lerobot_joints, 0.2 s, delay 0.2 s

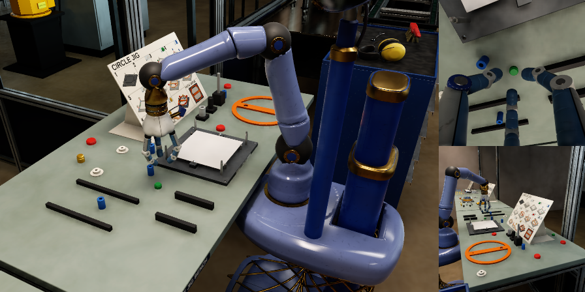R joints -10 9 28 101 -4 72 -94, 388 229 92, -1 -1 -100, -68 73 0, 32, tips 0 -24 147, 21 12 147, -21 12 147. Torso joints 377. Base. Camera -189 1045 747, 37 -77 -53, -90 -43 0
{"j1.pos": -9.9, "j2.pos": 9.3, "j3.pos": 28.1, "j4.pos": 100.8, "j5.pos": -4.5, "j6.pos": 71.7, "j7.pos": -93.9, "grip.pos": 23, "thumb_x.pos": 0.0, "thumb_y.pos": -23.9, "thumb_z.pos": 146.6, "index_x.pos": 21.0, "index_y.pos": 12.2, "index_z.pos": 146.9, "middle_x.pos": -20.7, "middle_y.pos": 12.0, "middle_z.pos": 147.1, "t1.pos": 376.6, "forward.pos": 0.0, "left.pos": 0.0, "turn_left.pos": 0.0}

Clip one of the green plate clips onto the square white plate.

{"j1.pos": -13.0, "j2.pos": 13.7, "j3.pos": 28.7, "j4.pos": 103.1, "j5.pos": -7.3, "j6.pos": 65.1, "j7.pos": -88.4, "grip.pos": 22, "thumb_x.pos": 0.0, "thumb_y.pos": -23.7, "thumb_z.pos": 146.6, "index_x.pos": 20.4, "index_y.pos": 11.5, "index_z.pos": 146.9, "middle_x.pos": -20.7, "middle_y.pos": 12.1, "middle_z.pos": 147.0, "t1.pos": 376.7, "forward.pos": 0.0, "left.pos": 0.0, "turn_left.pos": 0.0}
